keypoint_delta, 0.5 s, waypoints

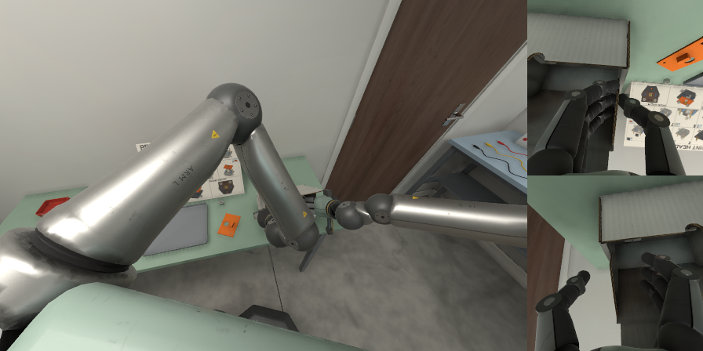R 205 594 407, -14 71 70, -98 -1 -19, 75, tips 0 -47 145, 23 46 147, 0 46 147, -23 45 147. L 10 597 361, -14 71 69, -98 1 -21, 0, tips 0 11 144, 23 -3 145, 0 -5 146, -23 -5 146. Base. Camera 720, 0 74 68, 100 0 0

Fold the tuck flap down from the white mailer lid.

R508434465503535461493520469t500500500i500500500m500500500r500500500 L500500500500501501500501501t500487494i500506497m500508496r500505498 B500500500
